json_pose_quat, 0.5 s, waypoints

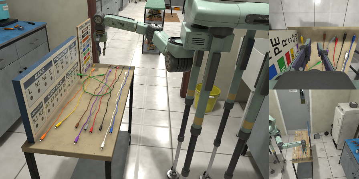R 714 -394 890, 0 -14 -99, -100 1 0, 19. Base. Camera 364 1019 1410, 6 -87 -49, -99 -10 4
{"arm": {"position": [0.714, -0.394, 0.890], "rotation": [0.050, 0.703, -0.707, 0.049], "gripper": 0.019}, "base": [0.000, 0.000, 0.000]}

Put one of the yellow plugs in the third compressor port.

{"arm": {"position": [0.770, -0.383, 0.813], "rotation": [-0.065, 0.726, -0.681, 0.073], "gripper": 0.015}}
